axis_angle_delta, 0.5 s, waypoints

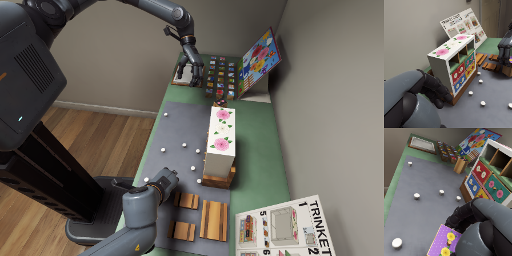R 437 -105 96, -21 15 -97, 58 82 0, 49, tips 17 13 124, 26 78 125, 6 78 124, -13 41 58. L 503 302 240, -27 -31 -91, -76 65 0, 59, tips 17 -9 124, 27 -84 125, 6 -84 124, -13 -40 66. Base. Camera 547 -357 719, -1 64 -77, 100 4 2

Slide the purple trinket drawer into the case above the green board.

right position: -0.1 0.0 1.4; rotation: 0.12 0.97 0.19 0.1; gripper: 3.4; thumb: 0.1 2.2 -0.4; index: -0.1 -1.1 -0.1; middle: 0.0 -1.0 -0.2; ring: 0.0 0.0 0.0
left position: 0.0 0.0 0.0; rotation: -0.61 -0.59 -0.53 0.1; gripper: 5.9; thumb: 0.0 0.0 0.0; index: 0.0 0.0 0.0; middle: 0.0 0.0 0.0; ring: 0.0 0.0 0.0
base: 0.0 0.0 0.0
